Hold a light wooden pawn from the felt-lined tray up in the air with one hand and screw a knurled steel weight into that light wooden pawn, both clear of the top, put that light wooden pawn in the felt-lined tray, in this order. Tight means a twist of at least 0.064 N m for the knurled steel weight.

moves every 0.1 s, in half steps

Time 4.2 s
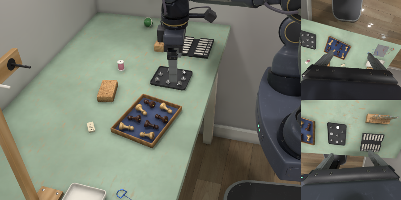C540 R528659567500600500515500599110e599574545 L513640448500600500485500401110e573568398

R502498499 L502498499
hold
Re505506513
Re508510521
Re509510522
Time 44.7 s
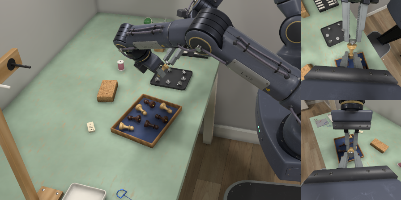C540 R509675509441561447435504576019e591577546 L503684504542584534563500422016e534607436

R501498497425574437500
R501500497425574439500
R503498497425576437500
R503498497425574439500
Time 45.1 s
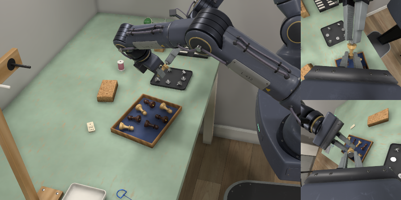C540 R509675509440560447496564577019e590576544 L503684504542584534563500422016e534607436

R501498497423576437500
R501498497425574439510
R501498497447552456500
hold
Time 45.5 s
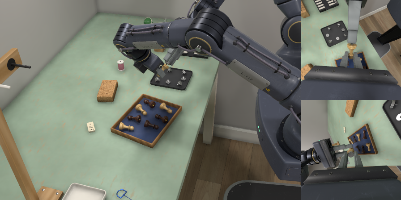C540 R509675509438559448554580527025e590576542 L503684504542584534563500422016e534607436

R502500499497504497500
hold
R501498497
hold
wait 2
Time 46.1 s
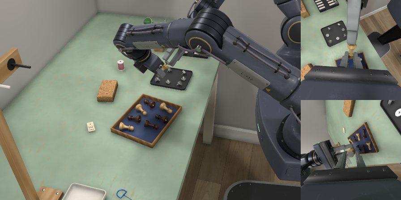C540 R509675509438559448556579524029e590576542 L503684504542584534563500422016e534607436

R502498499531470525500
R502498499560440550500
R503498497575424561500
R503500497575424563500
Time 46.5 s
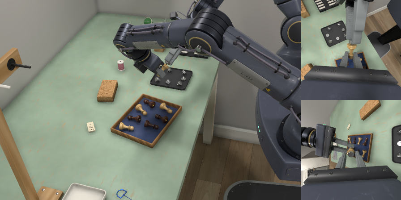C540 R509675509440560447508571570029e590576543 L503684505542584534563500422016e534607436

R501498497575424563500
R502500499575424563500
R503500497575424563500e503506514
R503500497575424563500
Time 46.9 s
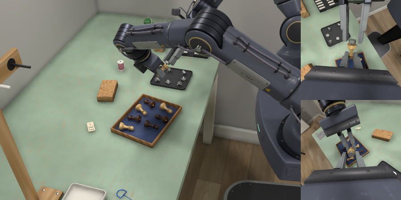C540 R509676509441561446442515580029e590577545 L503684504542584534563500422016e534607436

R502498499575424563500
R502498499575424563500
R501498497575426563500
R501500497573426562500
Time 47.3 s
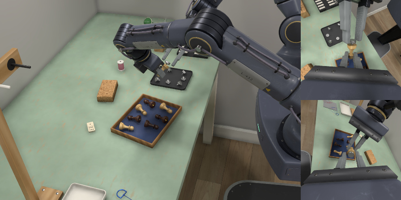C540 R509676509442562448419449529029e592577547 L503684504542584534563500422016e534607436

R503500497575424561500
R502500499575424563500
R502498499574426564500
R502498499576424565500
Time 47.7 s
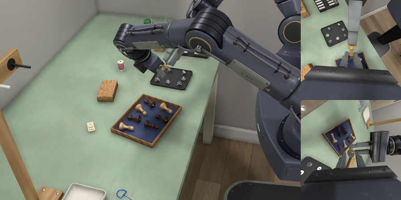C540 R509676509441563449455422456029e593578549 L503684504542584534563500422016e534607436

R501498497577424563500e509512524
R501498497577424563500
R502498499575422563500
R502498499575422563500
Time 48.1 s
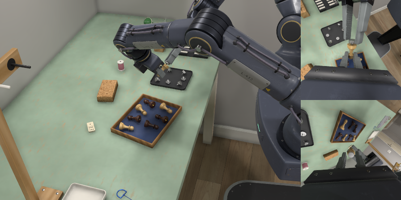C540 R509676510440563451524456414029e595581555 L503684505542584534563500422016e534607436

R501498497574424564500
R501498497575424563500
R501498497576424565500
R500498496575424563500
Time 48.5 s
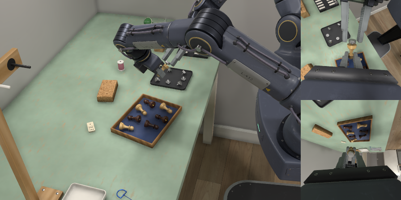C540 R509676509438561450574523436029e598586562 L503684504542584534563500422016e534607436

R501498497575424563500
R501498497575424563500
R503498497572426560500
R503498497566432556492
